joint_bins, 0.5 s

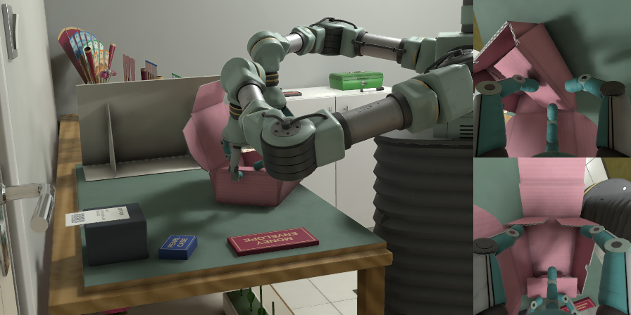R joints 102 18 -98 91 -114 107 69, 507 -59 123, 0 -5 -100, -85 52 -3, 100, tips 0 -58 147, 50 29 147, -50 29 146. L joints 70 37 -58 105 -136 113 113, 520 128 94, 14 -32 -94, 6 95 -31, 45, tips 0 30 133, 27 -16 132, -26 -15 133. Torso joints 242. Base. Camera 90 1405 439, 32 -92 -23, -95 -32 -4

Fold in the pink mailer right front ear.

121 128 126 130 124 122 133 180 128 128 128 128 128 128 128 128 128 126 129 133 125 134 125 124 99 128 128 128 128 128 128 128 128 128 128 128 128 128
